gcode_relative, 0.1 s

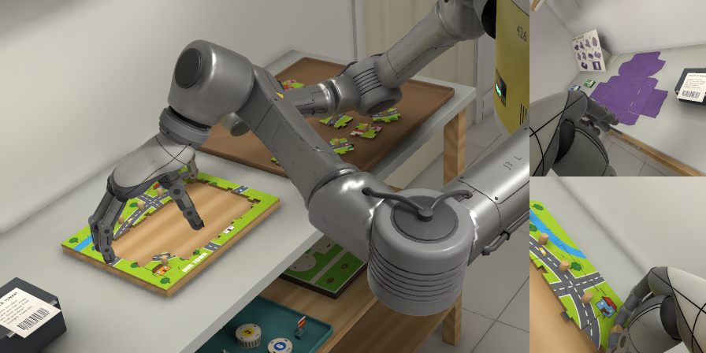R 691 -379 832, 0 -1 -100, 93 -37 0, 0, tips 18 39 123, 19 64 124, 7 47 73, -11 45 65. L 694 223 1111, -1 0 -100, -97 -26 1, 104, tips 9 10 133, 25 -112 135, 6 -113 135, -11 -113 131. Base. Camera 570 1200 1764, -3 -85 -52, -99 9 -10

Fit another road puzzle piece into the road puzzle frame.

G4 P0
